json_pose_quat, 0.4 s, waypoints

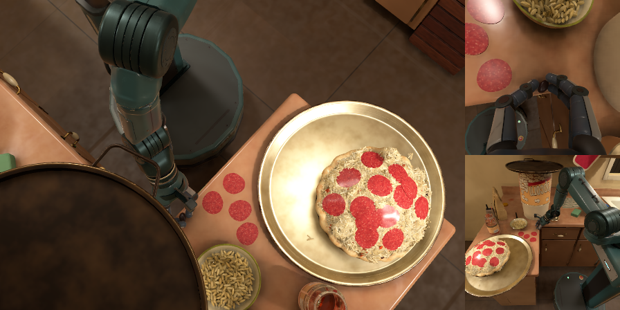R 447 -315 18, 53 -24 -82, -8 -97 24, 10, tips 0 -12 121, 10 11 122, -10 14 123. Camera 580 -305 972, -15 16 -97, 74 68 0
{"arm": {"position": [0.447, -0.315, 0.018], "rotation": [0.125, 0.953, -0.004, 0.276], "gripper": 0.010, "thumb": [0.000, -0.012, 0.121], "index": [0.010, 0.011, 0.122], "middle": [-0.010, 0.014, 0.123]}}

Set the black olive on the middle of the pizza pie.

{"arm": {"position": [0.458, -0.300, 0.047], "rotation": [0.121, 0.953, -0.009, 0.276], "gripper": 0.006, "thumb": [0.000, -0.010, 0.121], "middle": [-0.010, 0.010, 0.122]}}
